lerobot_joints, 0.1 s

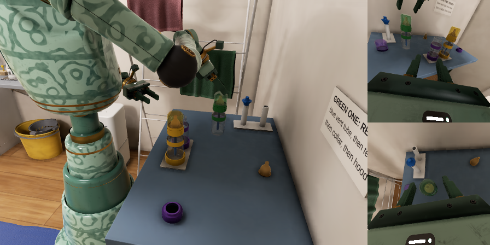R joints 55 24 -78 104 51 -111 -59, 502 -93 203, 64 -12 -76, -19 -98 0, 68. L joints -29 20 -22 109 115 -32 79, 260 44 123, 56 -81 -16, -82 -57 0, 40. Torso joints 455. Base. Camera 158 -845 502, 23 85 -48, 97 -25 2
{"right_j1.pos": 54.8, "right_j2.pos": 23.6, "right_j3.pos": -78.1, "right_j4.pos": 104.5, "right_j5.pos": 50.8, "right_j6.pos": -110.8, "right_j7.pos": -58.7, "right_grip.pos": 62, "left_j1.pos": -28.6, "left_j2.pos": 19.6, "left_j3.pos": -22.2, "left_j4.pos": 109.3, "left_j5.pos": 114.7, "left_j6.pos": -32.2, "left_j7.pos": 79.5, "left_grip.pos": 36, "t1.pos": 455.1, "forward.pos": 0.0, "left.pos": 0.0, "turn_left.pos": 0.0}

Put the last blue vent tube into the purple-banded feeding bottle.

{"right_j1.pos": 60.1, "right_j2.pos": 20.9, "right_j3.pos": -79.4, "right_j4.pos": 93.6, "right_j5.pos": 47.4, "right_j6.pos": -95.4, "right_j7.pos": -72.2, "right_grip.pos": 35, "left_j1.pos": -28.6, "left_j2.pos": 19.6, "left_j3.pos": -22.2, "left_j4.pos": 109.3, "left_j5.pos": 114.8, "left_j6.pos": -32.3, "left_j7.pos": 79.5, "left_grip.pos": 36, "t1.pos": 455.1, "forward.pos": 0.0, "left.pos": -0.1, "turn_left.pos": 0.0}
